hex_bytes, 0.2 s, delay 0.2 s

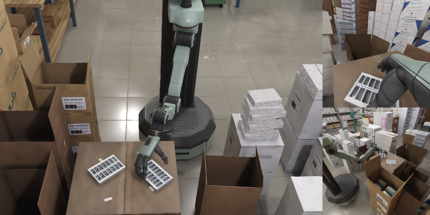R 6 1347 1094, 26 89 -37, -74 -6 -66, 115, tips 19 -18 145, 27 131 146, 5 131 147, -16 132 142. Camera 1961, 2 65 76, 100 -3 0

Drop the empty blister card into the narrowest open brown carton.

7C58028948107FF7E6000800800800800800800800800800800800800
